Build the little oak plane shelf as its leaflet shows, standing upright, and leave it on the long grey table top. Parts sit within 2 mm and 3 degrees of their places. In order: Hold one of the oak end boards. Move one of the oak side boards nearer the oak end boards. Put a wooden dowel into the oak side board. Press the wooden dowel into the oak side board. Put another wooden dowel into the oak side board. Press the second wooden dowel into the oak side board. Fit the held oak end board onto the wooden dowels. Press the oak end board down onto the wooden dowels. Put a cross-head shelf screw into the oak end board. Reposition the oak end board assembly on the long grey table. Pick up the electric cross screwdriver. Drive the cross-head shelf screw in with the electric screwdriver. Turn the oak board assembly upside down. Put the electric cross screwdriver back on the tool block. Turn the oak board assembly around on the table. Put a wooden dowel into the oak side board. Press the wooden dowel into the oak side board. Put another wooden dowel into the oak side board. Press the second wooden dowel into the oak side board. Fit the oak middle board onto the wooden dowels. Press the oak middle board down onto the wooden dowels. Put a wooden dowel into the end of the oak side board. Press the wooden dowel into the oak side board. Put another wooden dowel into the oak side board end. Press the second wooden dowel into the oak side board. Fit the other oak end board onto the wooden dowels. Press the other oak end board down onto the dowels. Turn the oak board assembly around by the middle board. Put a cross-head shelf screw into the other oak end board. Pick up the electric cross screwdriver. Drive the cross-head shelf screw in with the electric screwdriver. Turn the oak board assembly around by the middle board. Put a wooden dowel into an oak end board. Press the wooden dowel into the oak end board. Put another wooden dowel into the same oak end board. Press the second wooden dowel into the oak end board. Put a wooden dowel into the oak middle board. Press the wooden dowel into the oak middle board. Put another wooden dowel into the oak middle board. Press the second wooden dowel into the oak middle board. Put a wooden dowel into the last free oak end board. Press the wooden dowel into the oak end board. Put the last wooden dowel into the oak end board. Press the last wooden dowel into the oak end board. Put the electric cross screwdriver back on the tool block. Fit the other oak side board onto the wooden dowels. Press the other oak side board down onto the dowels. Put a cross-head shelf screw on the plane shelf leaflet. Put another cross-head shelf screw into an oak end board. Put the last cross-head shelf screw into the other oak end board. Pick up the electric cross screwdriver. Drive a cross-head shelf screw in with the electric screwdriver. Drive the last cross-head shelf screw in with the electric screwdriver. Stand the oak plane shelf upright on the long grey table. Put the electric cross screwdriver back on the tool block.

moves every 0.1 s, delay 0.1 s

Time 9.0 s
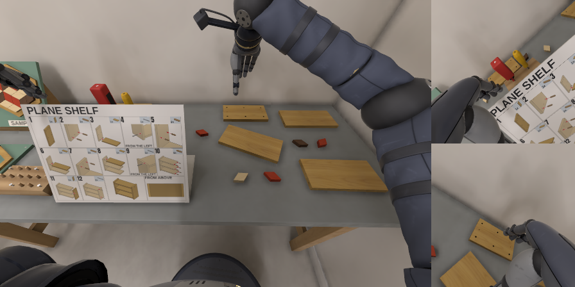C548 R517557368500600500512500599096t515488623i521606624m504606625r487607622l472604602e579538305 L389549322500600500488500401096t515512623i521394624m504394625r487393622l472396602e362556246 E507547

hold
R500498500 L500498500
R500494500e500494500 L500494500e500494500
R500489500e500488500 L500488500e500488499
R501483499e501483500 L500483499e500483499
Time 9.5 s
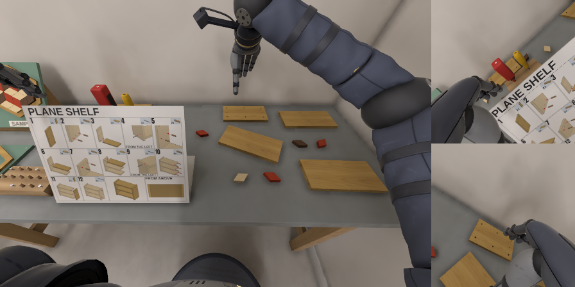C548 R516556368500600500512500599096t515488623i521606624m504606625r487607622l472604602e579538305 L389548322500600500488500401096t515512623i521394624m504394625r487393622l472396602e362556246 E507547

R501478499e500480500 L501479499e500480501
R500474500e499477500 L501474500e500477503
R500474500e498476500 L500474500e500476503
R500479500e500479500 L500478500e500479500
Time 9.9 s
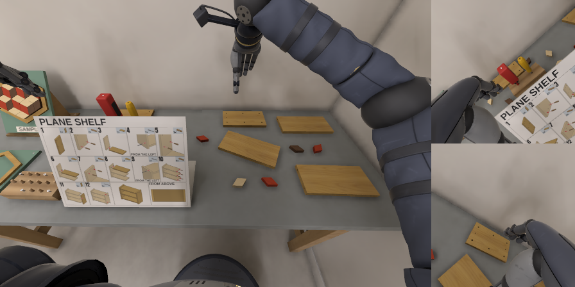C548 R517555368500600500512500599096t515488623i521606624m504606625r487607622l472604602e578538305 L389547322500600500488500401096t515512623i521394624m504394625r487393622l472396602e362556247 E507547

R500480500e500479500 L500479500e500479500
R500480500e500480500 L500480500e500480499
R500480500e500480500 L500481500e500481500
R500479499e500480500 L500480500e500480500
